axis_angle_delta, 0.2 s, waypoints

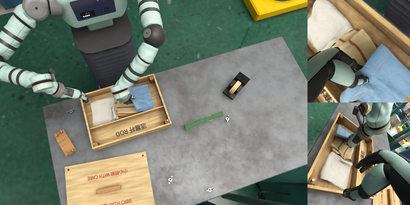R 419 -200 1063, -3 -8 -100, 42 91 -9, 50, tips 13 8 105, 17 71 105, 4 70 105. L 447 46 908, 0 67 -74, 0 74 67, 0, tips 13 -29 105, 18 -42 105, 1 -41 107. Base. Camera 863 19 2091, -29 10 -95, 31 95 1

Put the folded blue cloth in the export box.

right position: 0.0 0.0 0.0; gripper: 5.1; thumb: 0.0 -0.1 0.0; index: 0.0 0.0 0.0; middle: 0.0 0.0 0.0
left position: 0.0 -0.4 -0.6; rotation: 1.00 -0.04 0.00 2.1; thumb: 0.2 -2.4 -1.0; index: -0.3 1.4 -0.7; middle: 0.3 1.0 -0.5
base: 0.0 0.0 0.0
